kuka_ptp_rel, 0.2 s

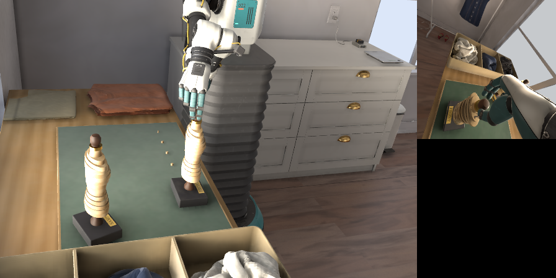R joints 45 9 90 -7 -100 20, 591 -333 305, 0 0 -100, 89 -46 0, 31, tips 15 24 125, 24 69 126, 6 69 126, -10 40 65, -21 40 58. Torso joints 382. Base. Camera 1642 -700 822, -82 32 -47, 30 95 11

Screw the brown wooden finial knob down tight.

PTP_REL {A1 -0.07, A2 0.02, A3 0.21, A4 0.02, A5 -0.14, A6 0.00}
GRIP(19.4)
SET_thumb({thumb_x 0.0, thumb_y 2.0, thumb_z 0.0})
SET_index({index_x 0.0, index_y -3.1, index_z 0.0})
SET_middle({middle_x 0.0, middle_y -3.5, middle_z 0.0})
